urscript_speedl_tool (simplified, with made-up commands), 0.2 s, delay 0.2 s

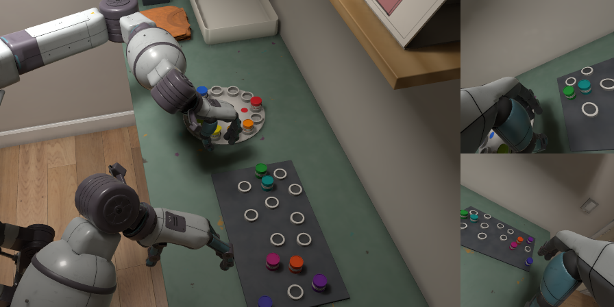R -80 861 495, 0 100 0, 100 0 6, 119, tips 21 -14 152, 30 130 154, 6 130 155. L -24 995 939, 0 100 0, -83 0 -55, 40, tips 21 -28 153, 34 -88 155, 9 -89 155. Base. Camera 1088, 0 74 67, 100 0 0

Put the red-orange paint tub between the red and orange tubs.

right: speedl(in_tool([0.000, 0.000, 0.000, 0.00, 0.00, 0.00]), a=5)
right: rq_move(0)
right: set_thumb([0.000, 0.000, 0.000])
right: set_index([0.000, 0.000, 0.000])
right: set_middle([0.000, 0.000, 0.000])
left: speedl(in_tool([0.237, 0.020, 0.001, 0.00, 0.00, 0.00]), a=5)
left: rq_move(168)
left: set_thumb([0.000, 0.000, 0.000])
left: set_index([0.000, 0.000, 0.000])
left: set_middle([0.000, 0.000, 0.000])
set_base([0.000, 0.000, 0.00])
